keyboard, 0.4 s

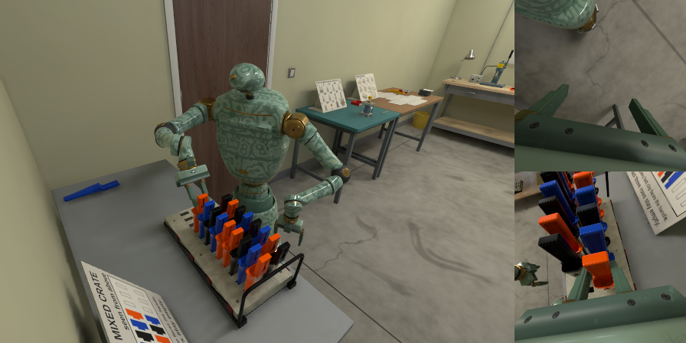R -167 555 743, 39 79 -48, -77 0 -63, 35. L 196 888 922, 0 100 0, 92 0 -39, 110. Base. Camera 1515, 3 49 87, 100 -6 0

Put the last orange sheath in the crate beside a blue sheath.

R> z17
